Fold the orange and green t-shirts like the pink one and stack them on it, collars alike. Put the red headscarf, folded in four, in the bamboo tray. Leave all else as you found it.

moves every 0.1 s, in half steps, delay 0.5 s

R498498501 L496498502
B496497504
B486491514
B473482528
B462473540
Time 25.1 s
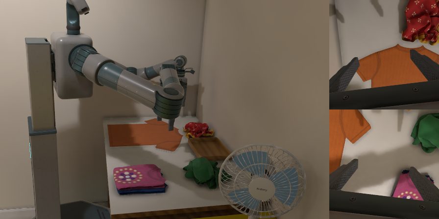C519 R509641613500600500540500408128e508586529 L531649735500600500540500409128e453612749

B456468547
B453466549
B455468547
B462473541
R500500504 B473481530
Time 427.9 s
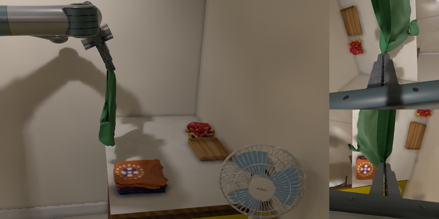C519 R448572595542590508589457518004e437515507 L436572655542590509412543482003e355546705

hold
hold
L503502501
hold
hold
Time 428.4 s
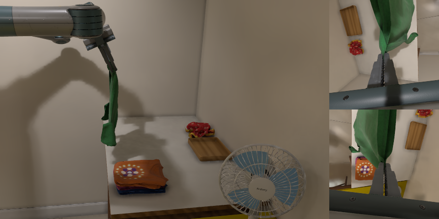C519 R449573596542590508589457518004e438515507 L436573656542590509411543482003e355546706

hold
hold
R477500513 L477498513e478482523
R459502525 L457502526e458476539
R441504535 L440504538e443478548
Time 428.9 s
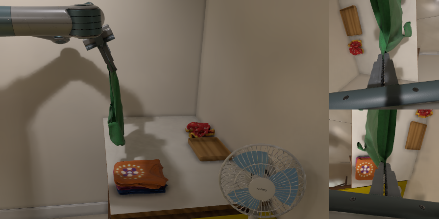C519 R449573596542591508589458518004e438515507 L437573656542590509411543482003e355546706

R438504537500498500500 L438506537e447496537
R442506533 L442506533
R453510526 L450508525
R464512517 L461512516501498502500
R470516507 L468514508
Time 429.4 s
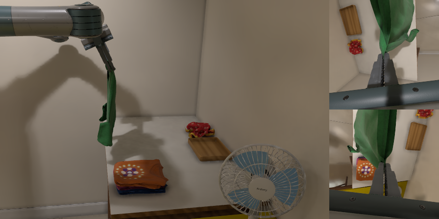C519 R445573598542591508589458518004e438515512 L433573658542590509412543482003e349543711

R474522501 L476520500
R479532497 L479530497
R480546496 L481544493
R484556494 L484556494
R487562495 L487562495
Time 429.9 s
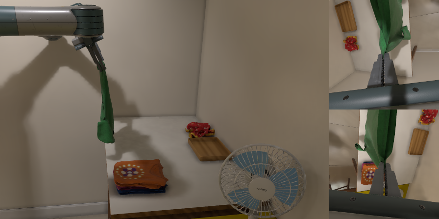C519 R434575605542590508589457518004e438516521 L421575665542590509412543482003e339544717

R489564494 L488564497
R489556496 L491556495
R494546496 L494544496
R504530498 L504530498
R513520500 L512520501
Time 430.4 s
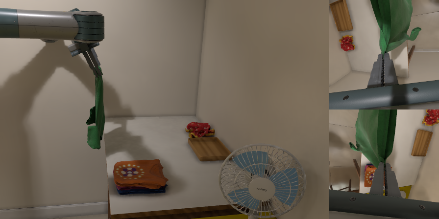C519 R430584605542591508589458518004e438523522 L418585664541591509411542481003e335549718

R529510502 L528512505
R542508505 L542508505
R556506507 L556506507
R561508509 L562504511500500500500
R564508510e501494493 L564506510
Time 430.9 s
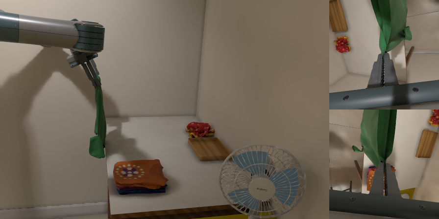C519 R430595605542591508589458518004e437530522 L417595665541591509411542481003e332555717

R562510511e501498493 L562508511
R562512511 L560514510e534516474
R560518510 L560518510e531520473
R560528510 L560528510
R560536510 L560536512
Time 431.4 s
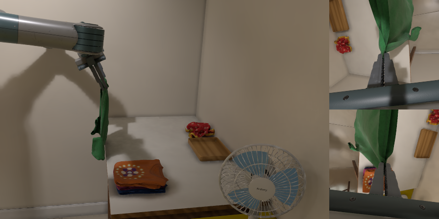C519 R440598607541591508589458518004e437530520 L428598667541591509411542481003e338555714

R560542512 L561542509
R562546511 L562546511
R562546511 L562546511
R561548509 L560546512
R560546510 L560546510
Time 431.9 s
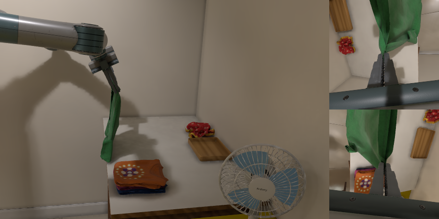C519 R454602610541591508589458518004e437532520 L442602670541591509411542481003e345558709

R560546510 L560546510
R560548510 L560548512
R562548511e491524533 L560548512
R560550512 L560550512
R560550512 L560550512
